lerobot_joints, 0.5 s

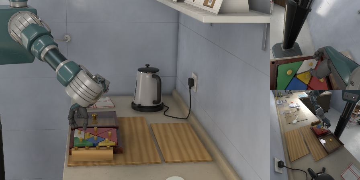R joints 39 54 -77 121 83 -64 -69, 271 -80 84, 3 -3 -100, -58 81 -4, 40, tips 15 20 124, 24 77 125, 6 74 125, -10 41 64, -22 40 58. Torso joints 817. Base. Camera -150 -1790 744, 35 90 -27, 93 -36 2
{"j1.pos": 39.4, "j2.pos": 54.1, "j3.pos": -77.5, "j4.pos": 120.5, "j5.pos": 82.7, "j6.pos": -63.9, "j7.pos": -69.3, "grip.pos": 42, "thumb_x.pos": 15.1, "thumb_y.pos": 20.3, "thumb_z.pos": 124.3, "index_x.pos": 23.8, "index_y.pos": 77.4, "index_z.pos": 125.2, "middle_x.pos": 6.4, "middle_y.pos": 73.9, "middle_z.pos": 125.1, "ring_x.pos": -10.3, "ring_y.pos": 40.5, "ring_z.pos": 63.8, "little_x.pos": -22.0, "little_y.pos": 39.7, "little_z.pos": 58.0, "t1.pos": 816.7, "forward.pos": 0.0, "left.pos": 0.0, "turn_left.pos": 0.0}

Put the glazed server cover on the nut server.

{"j1.pos": 39.1, "j2.pos": 44.2, "j3.pos": -73.6, "j4.pos": 118.8, "j5.pos": 68.4, "j6.pos": -57.8, "j7.pos": -35.1, "grip.pos": 44, "thumb_x.pos": 15.1, "thumb_y.pos": 18.3, "thumb_z.pos": 124.7, "index_x.pos": 23.8, "index_y.pos": 75.4, "index_z.pos": 125.2, "middle_x.pos": 6.4, "middle_y.pos": 75.4, "middle_z.pos": 124.8, "ring_x.pos": -10.3, "ring_y.pos": 40.6, "ring_z.pos": 65.8, "little_x.pos": -21.4, "little_y.pos": 38.7, "little_z.pos": 59.8, "t1.pos": 816.0, "forward.pos": 0.1, "left.pos": 0.0, "turn_left.pos": 0.0}
